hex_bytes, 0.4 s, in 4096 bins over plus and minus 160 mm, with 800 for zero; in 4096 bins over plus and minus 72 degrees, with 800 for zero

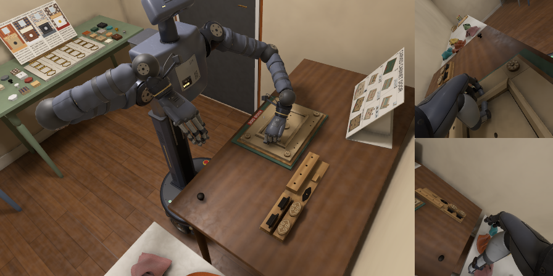R -120 600 607, 0 100 0, 79 0 -62, 96, tips 15 -12 123, 21 106 124, 4 106 125, -13 107 122, -28 104 102. L 187 1022 912, 0 100 -2, 60 2 80, 4, tips 18 -33 106, 19 -60 108, 7 -45 63, -10 -43 56, -22 -42 51. Base. Camera 1052, -8 72 68, 99 11 0

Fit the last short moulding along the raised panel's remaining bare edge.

800800800800800800000800800800800800800800800800800800800800800800800800800800800800F6680285A82D7EF79183B800800800800800800800800800800800800
